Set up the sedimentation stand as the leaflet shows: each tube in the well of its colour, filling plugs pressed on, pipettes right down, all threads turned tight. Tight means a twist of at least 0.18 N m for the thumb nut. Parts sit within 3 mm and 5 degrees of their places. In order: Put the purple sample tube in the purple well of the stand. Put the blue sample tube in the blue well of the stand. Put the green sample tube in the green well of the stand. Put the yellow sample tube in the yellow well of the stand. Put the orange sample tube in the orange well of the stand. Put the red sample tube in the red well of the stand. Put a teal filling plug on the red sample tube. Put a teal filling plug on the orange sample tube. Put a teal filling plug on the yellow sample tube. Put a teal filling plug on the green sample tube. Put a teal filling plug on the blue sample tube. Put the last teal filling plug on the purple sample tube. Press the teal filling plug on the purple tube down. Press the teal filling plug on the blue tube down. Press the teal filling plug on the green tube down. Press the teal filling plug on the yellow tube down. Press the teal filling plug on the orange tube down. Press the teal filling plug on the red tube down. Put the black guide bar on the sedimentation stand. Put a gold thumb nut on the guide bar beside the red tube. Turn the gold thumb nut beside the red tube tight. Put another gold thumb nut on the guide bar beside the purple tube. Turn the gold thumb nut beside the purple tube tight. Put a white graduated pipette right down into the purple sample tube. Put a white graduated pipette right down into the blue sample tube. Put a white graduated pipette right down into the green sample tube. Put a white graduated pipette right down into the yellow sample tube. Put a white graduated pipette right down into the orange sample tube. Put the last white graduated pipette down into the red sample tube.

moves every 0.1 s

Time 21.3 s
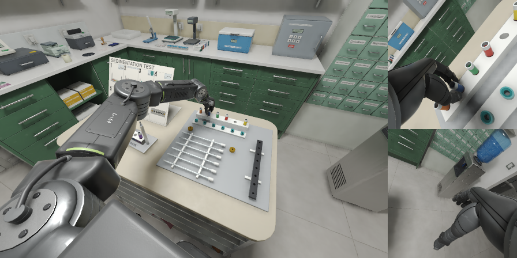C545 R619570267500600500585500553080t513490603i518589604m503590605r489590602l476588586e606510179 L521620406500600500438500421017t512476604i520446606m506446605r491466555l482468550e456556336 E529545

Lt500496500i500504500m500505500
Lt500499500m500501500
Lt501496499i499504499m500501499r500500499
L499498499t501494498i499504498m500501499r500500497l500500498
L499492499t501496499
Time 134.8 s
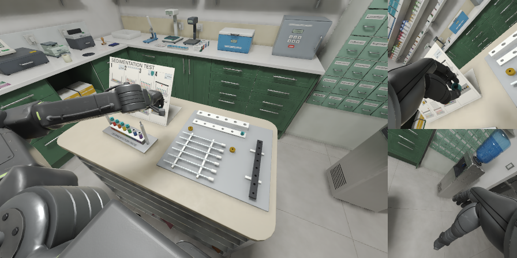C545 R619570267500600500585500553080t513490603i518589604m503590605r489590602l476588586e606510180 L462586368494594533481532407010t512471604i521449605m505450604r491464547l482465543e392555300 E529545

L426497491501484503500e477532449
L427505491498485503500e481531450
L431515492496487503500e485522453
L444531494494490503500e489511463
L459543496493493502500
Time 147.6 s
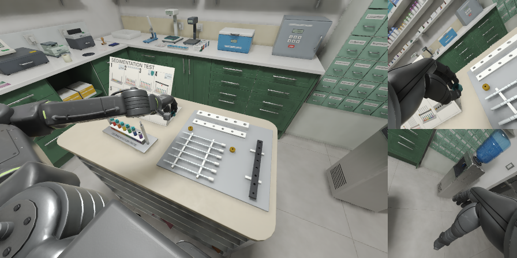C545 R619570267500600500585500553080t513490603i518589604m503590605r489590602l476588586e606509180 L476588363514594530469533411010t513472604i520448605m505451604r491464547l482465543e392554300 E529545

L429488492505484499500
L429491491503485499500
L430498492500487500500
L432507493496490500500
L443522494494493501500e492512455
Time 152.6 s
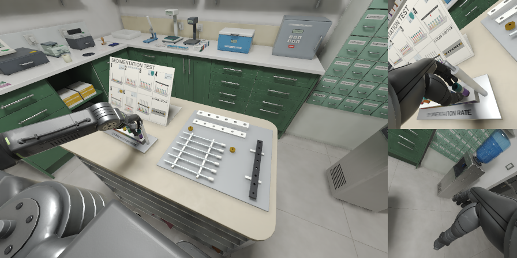C545 R619570267500600500585500553080t513490603i518589604m503590605r489590602l476588586e606509180 L438612360503600507490507401023t513479605i520443605m505443605r491465551l482467546e383561279 E529545

Lr500501504l500500501
Lr500501503l500500501
Ll500500501
L500495499r500500501l500500501
L500489499r500500501l500500501
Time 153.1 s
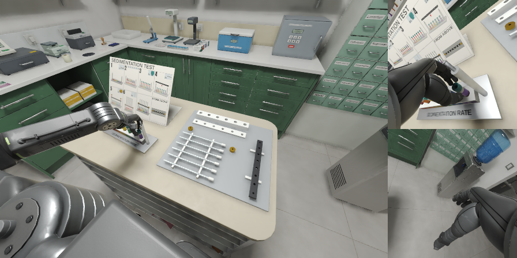C545 R619570267500600500585500553080t513490603i518589604m503590605r489590602l476588586e606509180 L438611360503600507490507401023t513479605i520443605m505443605r491466554l482467548e383561279 E529545

L500483499498500501500l500500501
L500480500497501501500l501500501
L500484500495500502500l501500501
L500490501495500502500
L500495501496500502500
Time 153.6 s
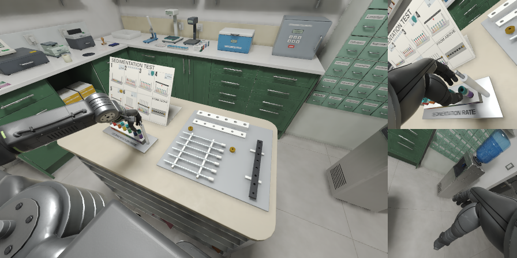C545 R619570267500600500585500553080t513490603i518589604m503590605r489590602l476588586e606509180 L438605361501600502489502401023t513479605i520443605m505442605r491466555l482467550e384560281 E529545

hold
hold
hold
hold
Lt503499500i500496500m500499501
Lt523488498i501484501m500489503r500501504l500500501
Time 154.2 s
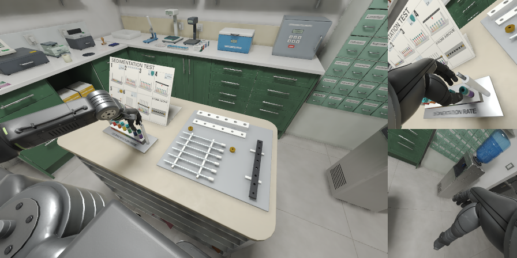C545 R619570267500600500585500553080t513490603i518589604m503590605r489590602l476588586e606509180 L438605361500600500489500401024t514479605i520442605m505442605r491466555l482467550e384559282 E529545

Lt539471487i502460494m500467502r499493529l500501511
Lt539456474i502446479m499442489r495457545l493483534
Lt518450463i501457478m498445480r494420526l484447532
Lt501462468i500479485m498463478r495425501l483434511
L502498498500500500500t488477481i500494494r498453481l487450490
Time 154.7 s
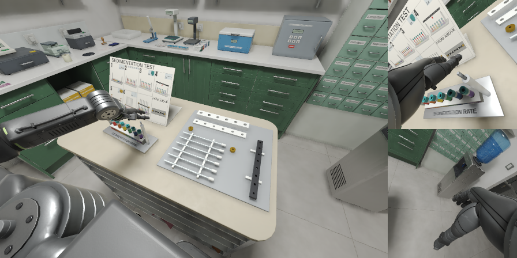C545 R619570267500600500585500553080t513490603i518589604m503590605r489590602l476588586e606509180 L438605361500600500489500401030t557423569i522383586m504376591r486396596l468422587e384559282 E529545

Lt492493496i499502502m500496496l497483491
Lt497505504i494519514m499518513r500502501l499496496
L499500499t496517510i491547523m499558518r502540517l502513507
Lt487528509i494565517m501584491r505576501l510547506
Lt477536502i498553506m502568465r506574468l516562482
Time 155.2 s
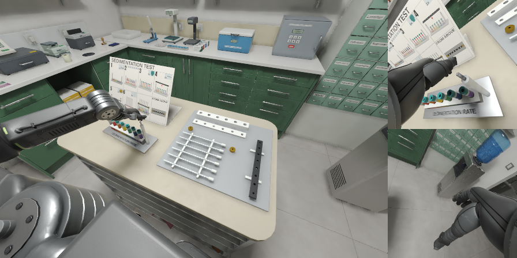C545 R619570267500600500585500553080t513490603i518589604m503590605r489590602l476588586e606509180 L438605361500600500489500401000t543430573i514425608m502431603r488424601l468421586e384559282 E529545

Lt477532495i500530498m503533463r504543459l513547466
Lt482526498r502512473
Lt490513499i500504499m500502494
Lt495504499i501503499m500500495r500500495l501500496
Lt499501498i500502499
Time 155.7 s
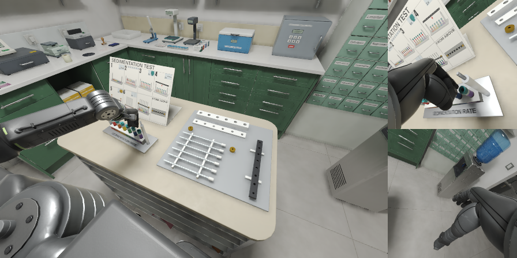C545 R619570267500600500585500553080t513490603i518589604m503590605r489590602l476588586e606509180 L438605361500600500489500401000t518463569i514458605m505464565r492467559l481468551e384559282 E529545

L500504500r500499497
L499512499i500501500
L499520499i500502499r500500499l500500499
L499526498i500501500
L499524498
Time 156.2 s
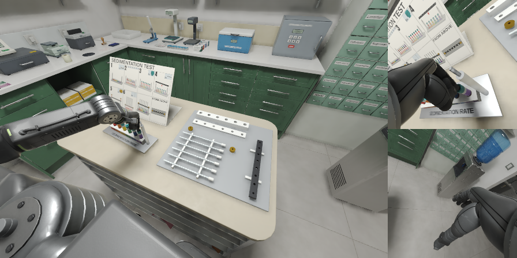C545 R619570267500600500585500553080t513490603i518589604m503590605r489590602l476588586e606509180 L438610361500600500489500401000t518463567i515461604m505463562r492466556l482468550e384559283 E529545

hold
L499503499i499495502
L498488500i499494502e500504498
L490481505499497500500
L476481514500491500500i499492503
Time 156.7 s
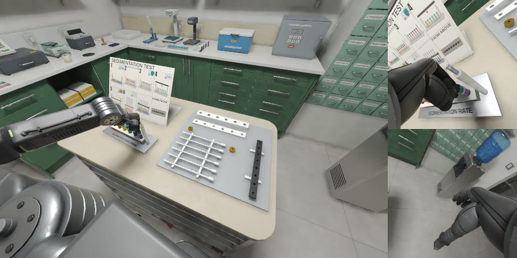C545 R619570267500600500585500553080t513490603i518589604m503590605r489590602l476588586e606509180 L438610361500600500490500401000t518463568i515462604m505463562r492466556l482468550e384560282 E529545

L471489515500489500500i499497501
L478501510
L488512505i500502500
L495521501
L498521500
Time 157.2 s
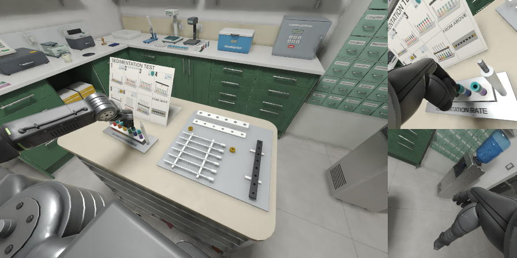C545 R619570267500600500585500553080t513490603i518589604m503590605r489590602l476588586e606509180 L430611365500600500499500400000t518463568i514460605m505463562r492466556l482468550e384559282 E529545

L500515499
L499504498
L498489499t500499500i499494502e500505498
L495482502500502500500i499493502e499503496
L492482505500507500500e498503494
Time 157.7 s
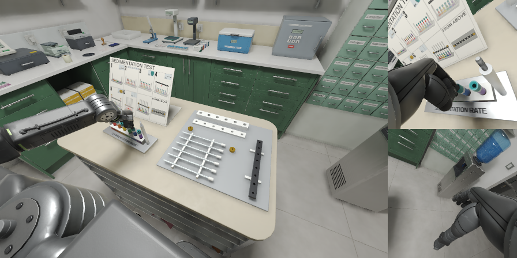C545 R619570267500600500585500553080t513490603i518589604m503590605r489590602l476588586e606509180 L430610365500600500499500400000t518463568i515461604m505463562r492466556l482468550e384560282 E529545

L488487505500511500500i500498501
L486492506501514500500i500499500
L484496507501516500500i500499500
L484498508501516500500
L486501507500513500500i500501500
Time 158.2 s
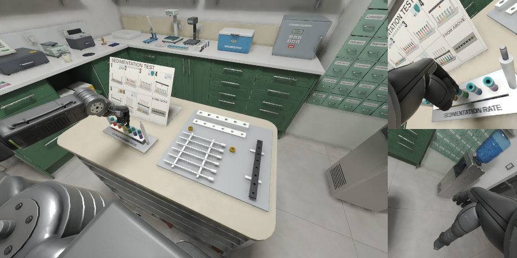C545 R619570267500600500585500553080t513490603i518589604m503590605r489590602l476588586e606509180 L425607369500600500481500402000t518463568i515460604m505463562r492466556l482468550e383560280 E529545

L491506504500508500500
L496514501500504500500i500501500
L499522499i500499500
L500522499
L500515499
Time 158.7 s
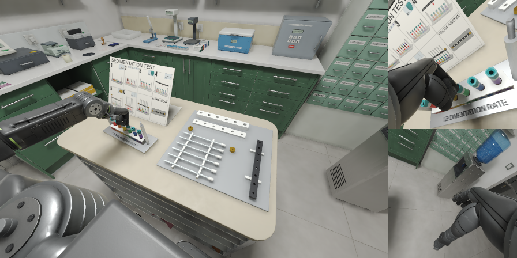C545 R619570267500600500585500553080t513490603i518589604m503590605r489590602l476588586e606509180 L423612370500600500474500404000t518463567i515464603m505463562r492466556l482468550e383559281 E529545

L499504498i499495502
L498488499i499493502
L495482502499503500500e499503496
L492482505500508500500i499496501
L488488506500512500500
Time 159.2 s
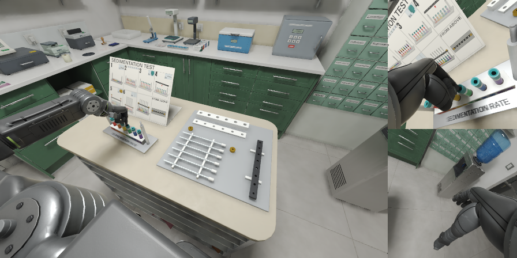C545 R619570267500600500585500553080t513490603i518589604m503590605r489590602l476588586e606509180 L422609370500600500471500404000t518463568i515461604m505463562r492466556l482468550e384560280 E529545

L486493506501515500500i500499500
L485496507501516500500
L484497508500517500500i500499500
L487501507500514500500i500499500
L492507504i499498501
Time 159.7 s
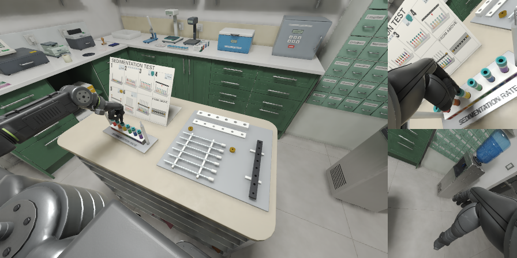C545 R619570267500600500585500553080t513490603i518589604m503590605r489590602l476588586e606510180 L416607373500600500451500413000t518463568i515462604m505463562r492466556l482468550e384560283 E529545

L496514501
L498522499i500499501
L499521498i500499501
L500515498
L499504498i499496502
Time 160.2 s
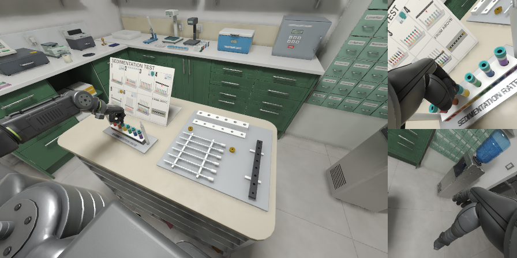C545 R619570267500600500585500553080t513490603i518589604m503590605r489590602l476588586e606510181 L415612375500600501448501415000t518463568i515465603m505463562r492466556l482468550e384560285 E529545

L499489499
L495482502499503500500
L492482504500508500500i499494502e501502503
L491487504500510500500i499497501e503503507
Re501502500 Li500499500
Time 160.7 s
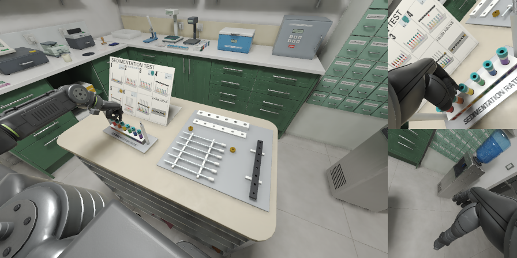C545 R619569267500600500585500553080t513490603i518589604m503590605r489590602l476588586e606509180 L413607375500600500443500418000t518463568i514459605m505463562r492466556l482468550e385560284 E529545

hold
Li500501500
L499499499
hold
hold
